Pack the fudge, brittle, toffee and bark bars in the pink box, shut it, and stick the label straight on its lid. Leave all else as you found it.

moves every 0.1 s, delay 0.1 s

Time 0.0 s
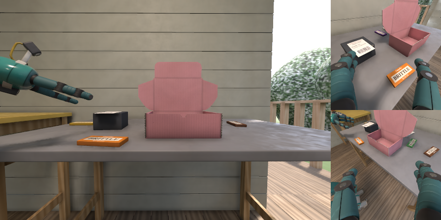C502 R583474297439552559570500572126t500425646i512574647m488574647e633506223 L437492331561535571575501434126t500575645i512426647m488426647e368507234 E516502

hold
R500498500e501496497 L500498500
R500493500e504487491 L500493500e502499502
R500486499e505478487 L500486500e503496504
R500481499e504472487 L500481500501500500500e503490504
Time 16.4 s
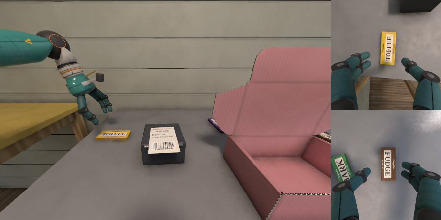C522 R654541340511593535599494486069t500456646i512543647m488543647e629493247 L441542345534594506502506400069t500544645i512458646m488458646e396495272 E500522

R506523500500503500500 L508524499
R506528502500503500500 L510530500
R506526504501502500500 L509528500
R504524506 L509526499
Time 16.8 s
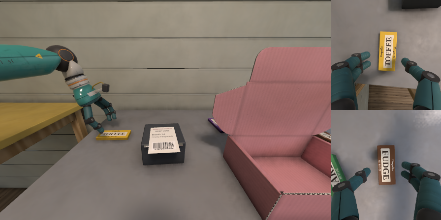C522 R656552340511593535598494483069t500456646i512543647m488543647e627497249 L445553344534594506502506400069t500544645i512458646m488458646e399500271 E500522

R503521507500501499500 L509524500
R501517507 L508519501
R501513505 L506515500
R501507503 L503508500
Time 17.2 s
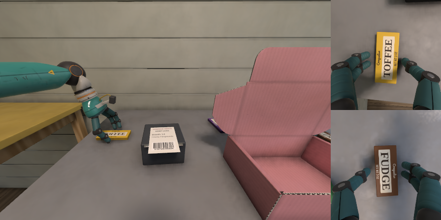C522 R657559343512593534598494482069t500456646i512543647m488543647e623499253 L448561344534594506502506400069t500544645i512458646m488458646e401503271 E500522

R500505500500500500500
R500505500
hold
Rt500504500i500496500m500496500 L501505500501500500500t500495501i500504500m500504500
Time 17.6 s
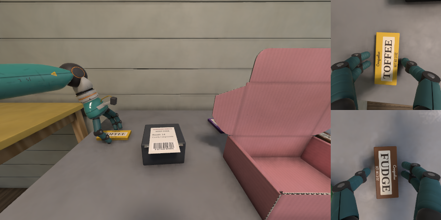C522 R658560344512593535598494482070t500456645i512543647m488543647e623499254 L449561345534594505502505400069t500544645i512458646m488457646e402503272 E500522

R500503500t500512500i500488500m500488500 L501504500t500488500i500512500m500512500
Ri500488500 L501503500i500512500
Rt500512500i500488500m500488500 Lt500488500i500512500m500512500
R500503500t500512500i500489500m500488500 Lt500488500i500511500m500512500
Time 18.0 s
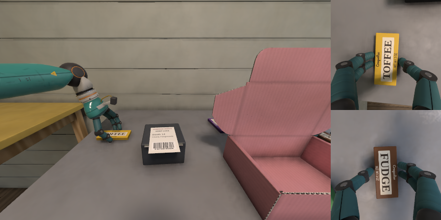C522 R658560344512593535598494482050t500466646i512531647m488535647e623499254 L449561345534594506502506400050t500535645i512469646m488466646e402503272 E500522

Rt500507500i500499500m500492500 Lt500500501i500500501m500507500
Rt500510498i500493498m500494499 Lt500490498i500506498m500505499
Rt500520493i500484495m500486496 Lt500479494i500515496m500512497
Rt500528489i500478493m500479494 Lt500470489i500521493m500519494
Ri500481495 Lt500472490
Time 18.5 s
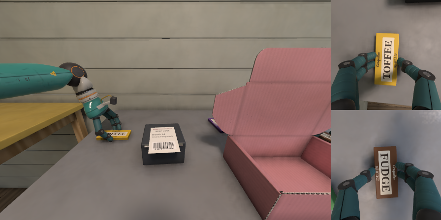C522 R658559344513593535598493482044t500469645i512528646m488532647e623499254 L449561345534594506502506400045t500532645i512472646m488469647e402504272 E500522

R500501499t500528490i500479494m500476493 L499503500t500471490i500519495m500522494
R499489494 L498498500
R498473488i500478494 L497493500
R497457484e518489477 L495487500e499497500
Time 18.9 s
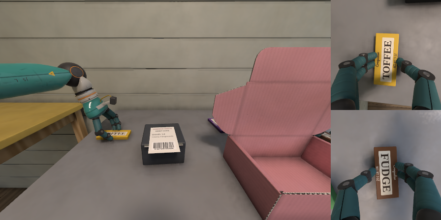C522 R657556342513593535598493482043t500470645i512528646m488532647e626497249 L448560344534594506502506400043t500531645i512473646m488468647e400503271 E500522

R495452479500499500500 L493483500t500473491i500521494m500524493
R492457472499496500500 L492483499
R488464465499493501500 L491481500
R485474458499490501500 L491480499
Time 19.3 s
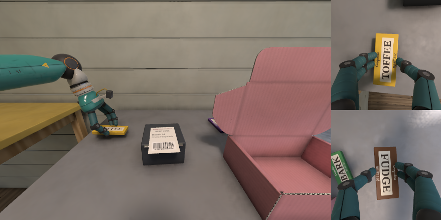C522 R655537331512593535599493486043t500470645i512528646m488532647e635490235 L445553344534594507502506400043t500531645i512473646m488468647e398500271 E500522

R482482453500488501500e517486450 L492479499
R479487451500486501500e513487449 L492479498
R479488451499485501500e508490452 L494479497
R478487452499485501500e504495454 L496479494500499500500
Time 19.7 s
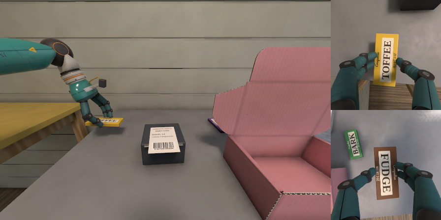C522 R646529311505593537600493504043t500470645i512528646m488532647e641484213 L442544344534594506502506400043t500531645i512473646m488468647e395496271 E500522

R477489453499485501500e500504456 L500481490500498500500
R473491455499485500500 L504488485499497500500
R468489459500485500500 L508488484500497500500
R461493465499484501500 L510495481499497500500
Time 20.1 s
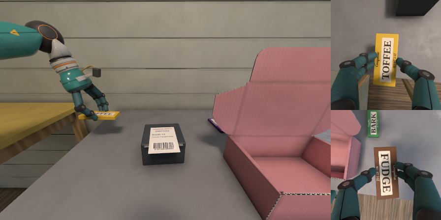C522 R635524291497593537596493526043t500470645i512528646m488532647e641488195 L442536339534594508506506400043t500531645i512473646m488468647e391495268 E500522

R456495472499484501500 L512496481500496500500
R451497481499485501500 L512497482500496500500
R449500490499486501500 L513497482500496500500
R447502499499487500500 L513497481499496499500
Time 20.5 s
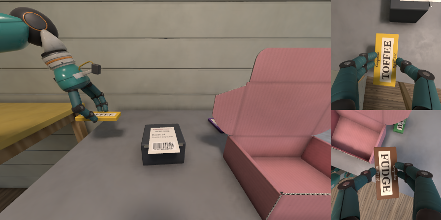C522 R615522281488593535588493547043t500470645i512528646m488532647e640489192 L448534331533594510511506401043t500531645i512473646m488468647e388496264 E500522

R448504505500488500500 L513497481499496499500
R449504512500489501500 L512497482500497500500
R451505516500490501500 L512498482500497500500
R455505517500491501500 L512498483500497500500
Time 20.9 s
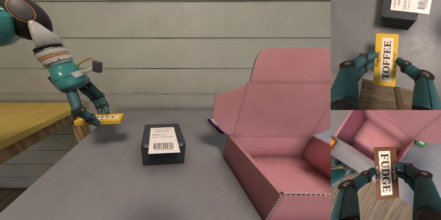C522 R592523284483593532578493562043t500470645i512528646m488532647e642481206 L453533323533594512517506402043t500531645i512473646m488468647e386497262 E500522

R460504516500492501500 L511498485499497500500
R462503514500492501500e496501541 L510498485499497500500
R460504512500492501500e490527545 L510497485500497500500
R456504511500492501500e485536548 L510497484500497500500
